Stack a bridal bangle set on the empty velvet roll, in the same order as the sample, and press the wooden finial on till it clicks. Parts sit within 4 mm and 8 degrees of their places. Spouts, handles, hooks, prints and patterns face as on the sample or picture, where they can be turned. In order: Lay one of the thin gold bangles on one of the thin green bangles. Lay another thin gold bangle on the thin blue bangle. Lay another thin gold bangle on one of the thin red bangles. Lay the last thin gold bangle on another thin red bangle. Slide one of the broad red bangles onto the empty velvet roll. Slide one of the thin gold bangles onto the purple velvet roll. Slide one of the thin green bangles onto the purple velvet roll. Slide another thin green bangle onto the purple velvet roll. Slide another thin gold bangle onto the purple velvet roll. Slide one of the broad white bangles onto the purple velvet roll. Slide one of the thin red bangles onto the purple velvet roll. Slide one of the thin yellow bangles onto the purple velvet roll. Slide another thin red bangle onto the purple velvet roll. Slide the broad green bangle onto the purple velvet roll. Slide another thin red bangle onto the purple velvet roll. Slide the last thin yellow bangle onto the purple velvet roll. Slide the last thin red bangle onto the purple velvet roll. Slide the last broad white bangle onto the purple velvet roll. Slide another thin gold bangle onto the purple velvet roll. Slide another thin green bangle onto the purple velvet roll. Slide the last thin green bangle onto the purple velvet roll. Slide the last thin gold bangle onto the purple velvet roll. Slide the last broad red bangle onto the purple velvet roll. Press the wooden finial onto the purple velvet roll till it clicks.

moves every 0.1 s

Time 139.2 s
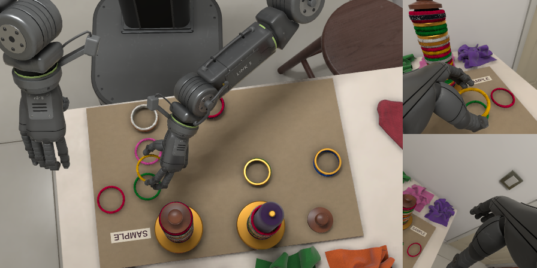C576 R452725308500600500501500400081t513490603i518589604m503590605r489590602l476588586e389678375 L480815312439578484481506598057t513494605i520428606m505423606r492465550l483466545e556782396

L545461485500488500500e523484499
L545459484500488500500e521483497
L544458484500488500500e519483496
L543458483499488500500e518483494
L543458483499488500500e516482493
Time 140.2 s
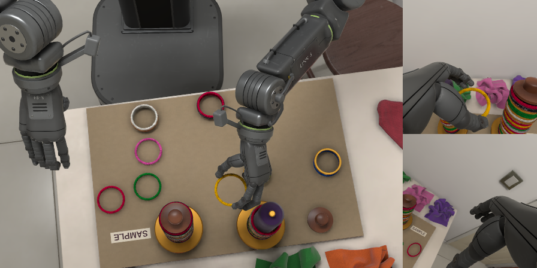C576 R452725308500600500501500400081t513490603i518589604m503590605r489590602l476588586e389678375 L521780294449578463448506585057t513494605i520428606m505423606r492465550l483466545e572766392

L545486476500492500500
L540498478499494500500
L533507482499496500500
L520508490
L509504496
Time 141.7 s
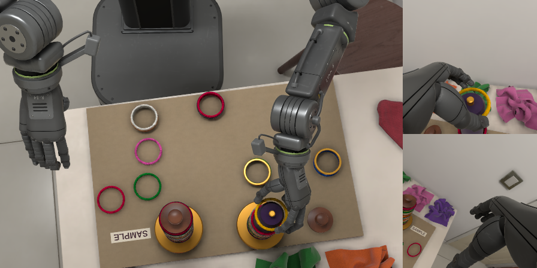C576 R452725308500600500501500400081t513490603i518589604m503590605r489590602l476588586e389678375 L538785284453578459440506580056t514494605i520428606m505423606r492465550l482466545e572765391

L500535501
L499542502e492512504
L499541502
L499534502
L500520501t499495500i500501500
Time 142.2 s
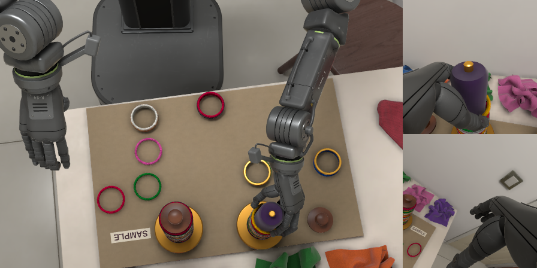C576 R452725308500600500501500400081t513490603i518589604m503590605r489590602l476588586e389678375 L538802284453578459440506580056t514494605i520428606m505423606r492465550l482466545e569770393

L499509501
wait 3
L500499501t499496500m500504500
Lt500499500m500501500
Lt500501500i500499500m500499500
L499498501t500501500i500498500m500499500
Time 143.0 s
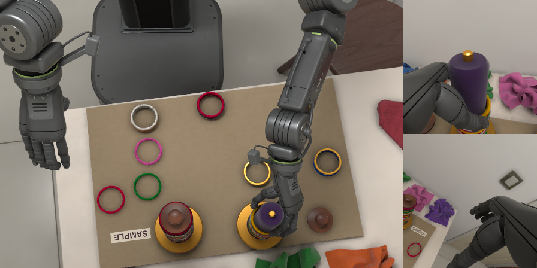C576 R452725308500600500501500400081t513490603i518589604m503590605r489590602l476588586e389678375 L538804284453578459440506580058t514495605i520428606m506422605r492465550l482466545e568771393

L500497501t500502500i500497500m500498500
L500496502t500503500i500497500m500497500
L502495503t500507500i500494500m500494500r500500501l500500501
L505495506t500512499i500491500m500490500r500501502
L513496513t499510499i500492500m499493500r500502503
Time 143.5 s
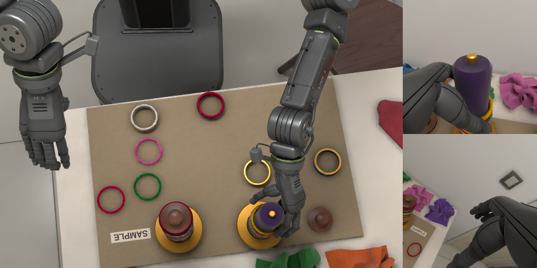C576 R452725308500600500501500400081t513490603i518589604m503590605r489590602l476588586e389678375 L539803285453578459440506580077t513505604i520418606m506413606r492466551l482466546e570770394

L520496521i500493499m499498500l500500501
L524496527r500500502l500500501
L520496531500501500500l500500501
L507496537500503500500r500500501l500500501
L492496542500504500500r500500501l500500501
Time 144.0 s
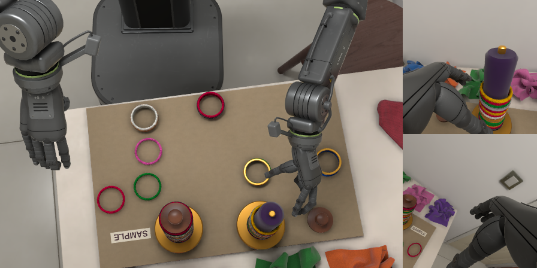C576 R452725308500600500501500400081t513490603i518589604m503590605r489590602l476588586e389678375 L547802298452578459442506581081t512509604i520415606m505413606r492467554l482466547e579767405

L473498543500506500500r500500501l500500501e513497526
L457501540500507500500r500499502l500501503e504503519
L445505532500509501500e494512509
L438508524500510501500e485519500
L435510516500511500500e478523492
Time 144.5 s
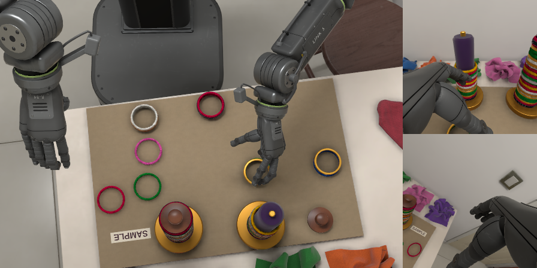C576 R452725308500600500501500400081t513490603i518589604m503590605r489590602l476588586e389678375 L526804313448578465452507587081t512509604i520415606m505413606r492466556l482467550e580770413

L435511509500511500500e473523486
L435513503500511500500e469522481
L435515499500512500500
L436516495500512500500
L437517491500513501500
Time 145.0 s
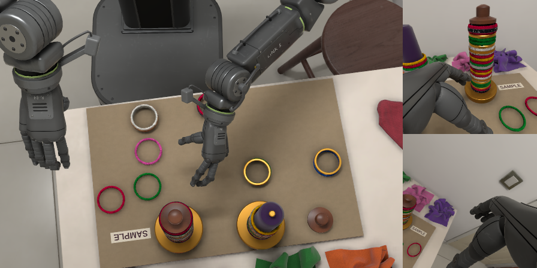C576 R452725308500600500501500400081t513490603i518589604m503590605r489590602l476588586e389678375 L497810314442578475468506595081t512509604i520415606m505413606r492466556l482467550e566780405

L438519488500513501500
L439520485500512500500
L441522482500512500500e457502467
L443525479500512500500e455497465
L446528477500511500500e453493465
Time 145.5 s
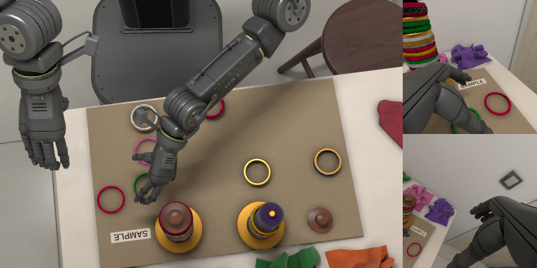C576 R452725308500600500501500400081t513490603i518589604m503590605r489590602l476588586e389677375 L469821306438578488487506599081t512509604i520415606m505413606r492466556l482467550e547783392

L450531476500510500500
L460532479499507500500
L472531484499505500500
L486521491
L496510496
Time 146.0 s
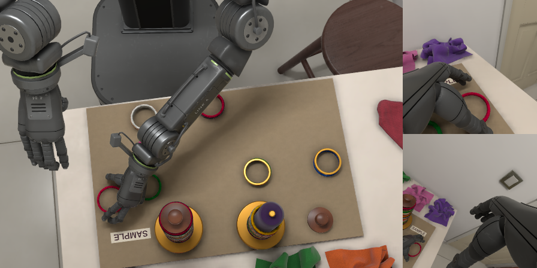C576 R452725308500600500501500400081t513490603i518589604m503590605r489590602l476588586e389677375 L454834299437578493497506600081t512509604i520415606m505413606r492466556l482467550e528780381

hold
hold
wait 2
L500499501
L500502501t500492501i500503500m500505500
L501508501t500486501i500509500m500510500
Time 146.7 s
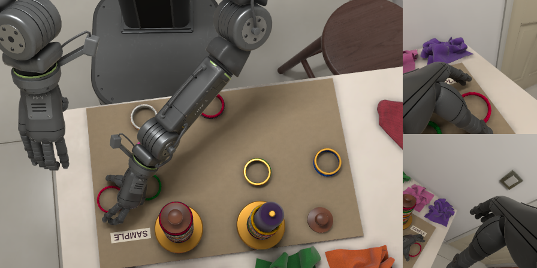C576 R452725308500600500501500400081t513490603i518589604m503590605r489590602l476588586e389677375 L454834298437578493497506600080t513507604i520416606m505414606r492466556l482467550e526780380

L501510502t500487500i500508499m500511499
L501505502t500490500i500505499m500511500
Lt500496500i500506499m500505500
L500499501t499495500i500498500m500501500r500500499
Lt499493500i500499500m500503500r500500497l501500498
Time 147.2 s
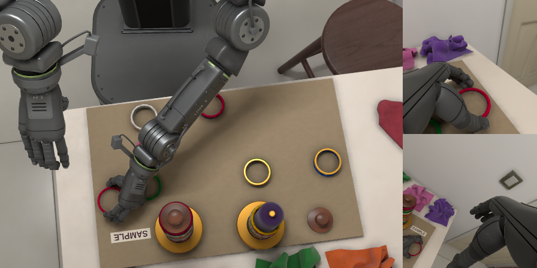C576 R452725308500600500501500400081t513490603i518589604m503590605r489590602l476588586e389678375 L455837298437578493497506600059t513496605i520427606m505423605r492466556l482467550e525780380

Li500497500
Lt500492500i500501500m500505500
Lt500493500r500500498l500500498
L501498502r500500498
L500496502r500500498l500500498
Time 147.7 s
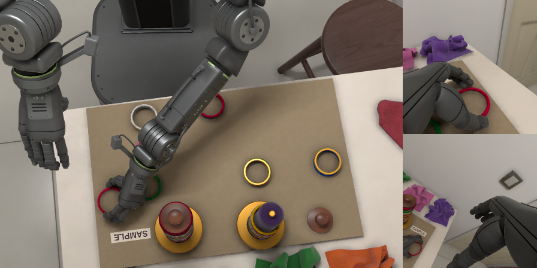C576 R452725308500600500501500400081t513490603i518589604m503590605r489590602l476588586e389678375 L454836298437578493497506600058t513494605i520425606m505422605r492466552l482467547e525780380

L503491503
L507483506
L517475512500498500500r499499499l500499499
L530470519500495500500
L541468522500492500500e547508524
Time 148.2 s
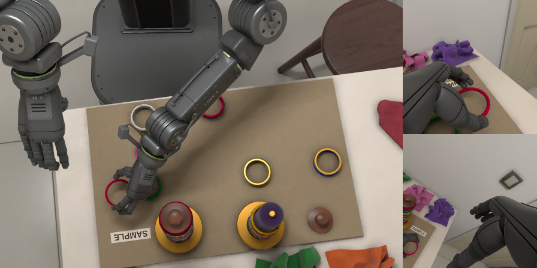C576 R452725308500600500501500400081t513490603i518589604m503590605r489590602l476588586e389677375 L462827303438578491493506600058t513494605i520425606m505422605r491466550l482466545e535782385

L548466521500491500500e547504524
L549464516500490501500e544499521
L549463511500489501500
L548462506500488500500
L548460502500488500500
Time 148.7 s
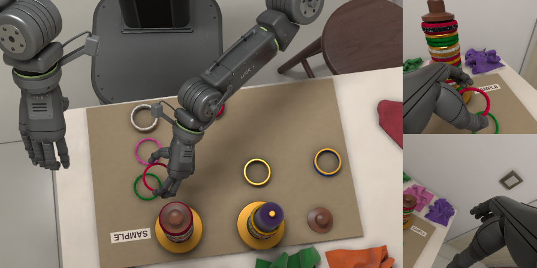C576 R452725308500600500501500400081t513490603i518589604m503590605r489590602l476588586e389678375 L484811308440578480476507597058t513494605i520425606m505422605r491465550l482466545e554782395

L547458498500488500500
L546457494500488500500
L544457490500488500500e522482497
L543458487500488500500e520480493
L543459483500488500500
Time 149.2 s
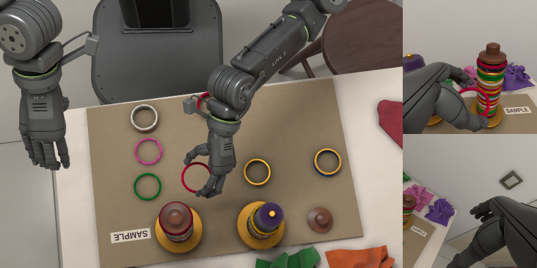C576 R452725308500600500501500400081t513490603i518589604m503590605r489590602l476588586e389678375 L504792303445578469458506591058t513494605i520425606m505422605r491465550l482466545e565776396

L543460481500489500500
L544462478500489500500
L545465475500490500500
L545473473500491500500
L545483472500492500500
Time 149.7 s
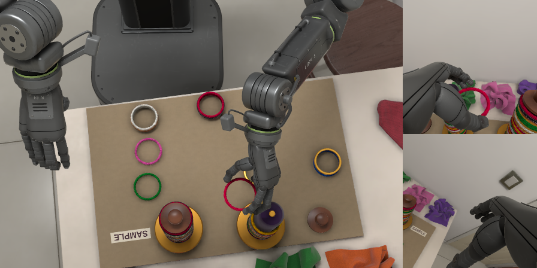C576 R452725308500600500501500400081t513490603i518589604m503590605r489590602l476588586e389678375 L525777291450578461445506583058t513494605i520425606m505422605r491465550l482466545e571767391

L543495475500494500500
L538505481500496499500
L528509489499497499500
L515506496
hold
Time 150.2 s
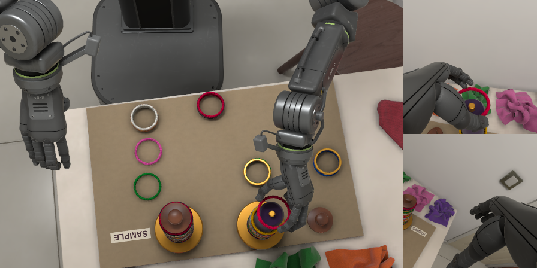C576 R452725308500600500501500400081t513490603i518589604m503590605r489590602l476588586e389678375 L539779284453578459440506580058t513494605i520425606m505422605r491465550l482466545e572765390

hold
L499499501500500500500
Le501497498
hold
hold
hold
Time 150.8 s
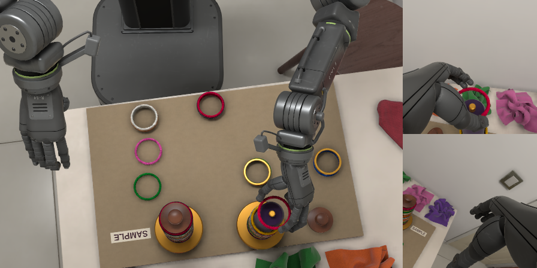C576 R452725308500600500501500400081t513490603i518589604m503590605r489590602l476588586e389678375 L539779284453578459440506580058t513494605i520425606m505422605r491465550l482466545e573764390

L498502501
L497505500
L497511500
L498516501
L499521502
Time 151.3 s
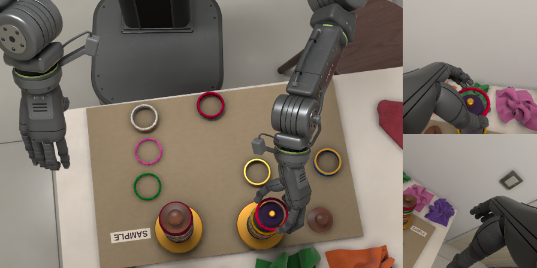C576 R452725308500600500501500400081t513490603i518589604m503590605r489590602l476588586e389678375 L538784284453578459440506580058t513494605i520425606m505422605r491465550l482466545e572765391

L499525502
L499532501
L499538501
L500538501
L499532501
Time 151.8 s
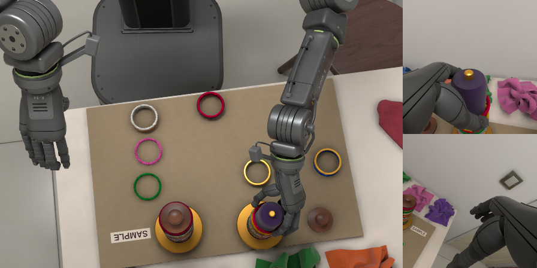C576 R452725308500600500501500400081t513490603i518589604m503590605r489590602l476588586e389678375 L538799284453578459440506580058t513494605i520425606m505422605r491465550l482466545e569771393

L499520502
hold
hold
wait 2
Lt500496500m499504500
L500499500t500499500m500501500
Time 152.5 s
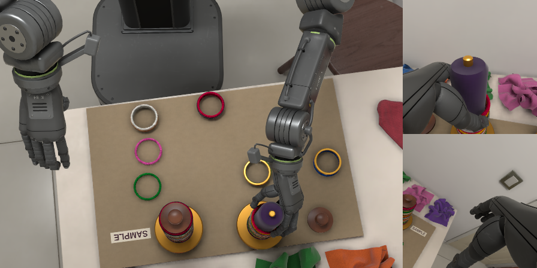C576 R452725308500600500501500400081t513490603i518589604m503590605r489590602l476588586e389678375 L538803284453578459440506580058t514494605i520425606m506422605r491465550l482466545e567772394

Lt500501500i500499500m500499500
Lt500501500i500498500m500499500
L499498501t500502500i500497500m500498500
L500496502t500503500i500497500m500497500
L502495504t500507500i500494500m500494500r500500501l500500501
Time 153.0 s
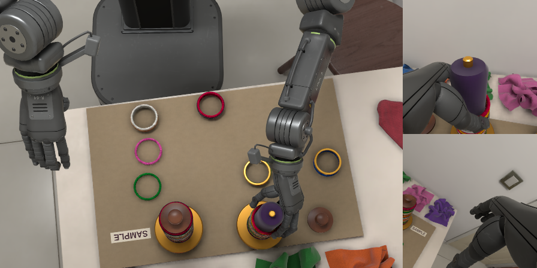C576 R452725308500600500501500400081t513490603i518589604m503590605r489590602l476588586e389678375 L538802284453578459440506580063t514497605i520422606m506420605r491465550l482466545e568772394

L505495506t499512500i500492500m500491500r500501502
L513496513i500493499m500494500r500501503l500500502e514494509
L520496520m500498500r500501503
L522496525
L519495529i500497499r500500502l500500501
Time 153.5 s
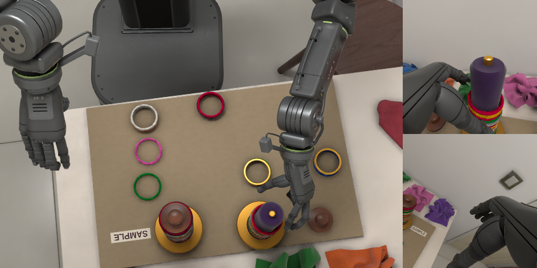C576 R452725308500600500501500400081t513490603i518589604m503590605r489590602l476588586e389678375 L544801290453578459440506580081t513508604i520417606m506412605r491467553l482466547e574770399

L507495536l500500501
L492496543l500500501
L474502547r500500501
L462509546
L452517542e488520521
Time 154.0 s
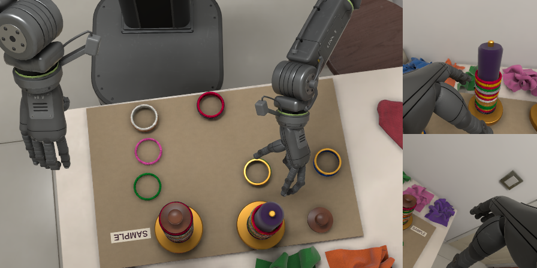C576 R452725308500600500501500400081t513490603i518589604m503590605r489590602l476588586e389678375 L540801308453578458440506580081t513508604i520415606m506412605r491467555l481466548e580771414

L448521536e480525516
L446525531e473529513
L445526528e468531511
L445526526e464531510
L444526526e462529511
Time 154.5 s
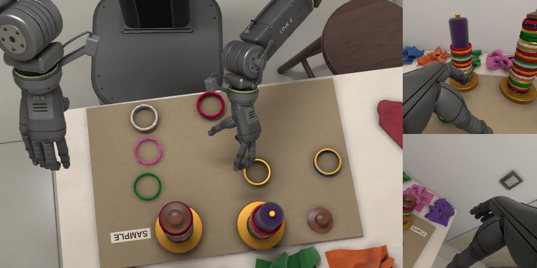C576 R452725308500600500501500400081t513490603i518589604m503590605r489590602l476588586e389678375 L516812322453578458440506580081t513508604i520414605m506412605r491467555l481466548e568784420

L444525526e460527511
L444524527e459524512
L444522528e459522513
L444520529e458519514
L445519531e459516515
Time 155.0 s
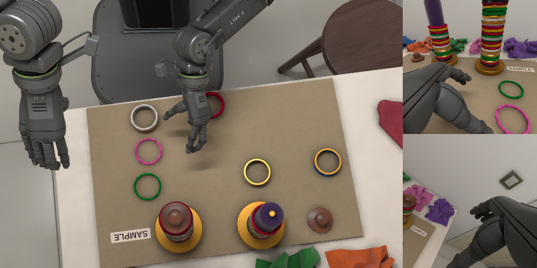C576 R452725308500600500501500400081t513490603i518589604m503590605r489590602l476588586e389678375 L491823334453578459440506580081t513508604i520414605m506412605r491467555l481466548e550795427

L447518531e461512516
L457518525e467509512
L469518517e476506508
L483513509
hold
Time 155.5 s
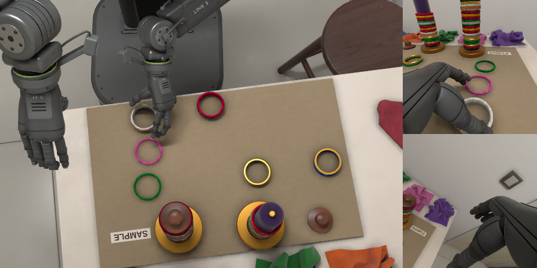C576 R452725308500600500501500400081t513490603i518589604m503590605r489590602l476588586e389678375 L473831344453578458440507580081t513508604i520414605m506412605r491467555l481466548e536799432

L499501502
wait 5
L501500501
hold
hold
hold
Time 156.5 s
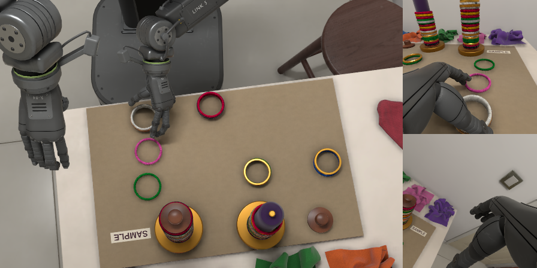C576 R452725308500600500501500400081t513490603i518589604m503590605r489590602l476588586e389678375 L473831345453578459440506580081t513508604i520414605m506412605r491467555l481466548e536799432

L500500504
L499500507
L499499507
hold
hold
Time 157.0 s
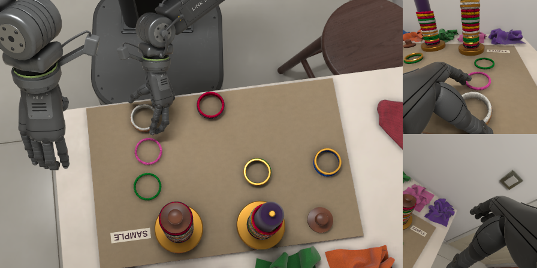C576 R452725308500600500501500400081t513490603i518589604m503590605r489590602l476588586e389678375 L473832346453578459440506580081t513508604i520414605m506412605r491467555l481466548e536799434

L500500501
hold
L500501501t500494501i500501500m499502500l501501502
L500507501t500489501i500507500m499508500
L500513501t500486501i500510500m500512500
Lt500489500m500512500
Lt500497500i500508499m500510500
